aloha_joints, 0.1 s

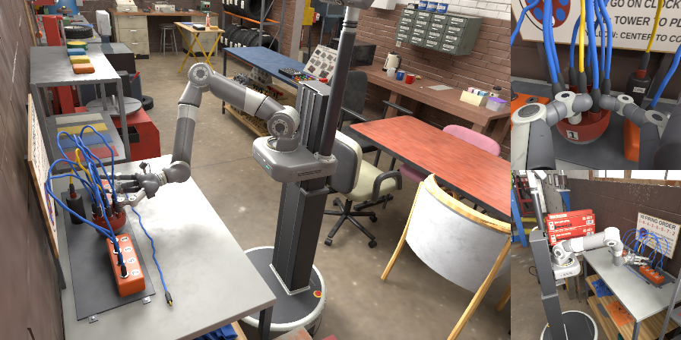R joints 42 64 38 118 -11 -70 82, 757 22 130, 96 26 -14, 26 -97 -1, 7, tips 0 -17 157, 30 125 157, 0 14 159, -30 116 164. Torso joints 845. Base. Camera 765 1181 904, -39 -77 -50, -91 41 7
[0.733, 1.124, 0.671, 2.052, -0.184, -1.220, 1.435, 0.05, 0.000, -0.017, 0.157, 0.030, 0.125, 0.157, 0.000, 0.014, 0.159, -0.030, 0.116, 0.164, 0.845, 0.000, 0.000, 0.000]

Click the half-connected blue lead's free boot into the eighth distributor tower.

[0.736, 1.124, 0.672, 2.057, -0.186, -1.224, 1.436, 0.00, 0.000, -0.018, 0.157, 0.030, 0.125, 0.157, 0.000, 0.013, 0.159, -0.030, 0.117, 0.164, 0.845, 0.000, 0.000, 0.000]
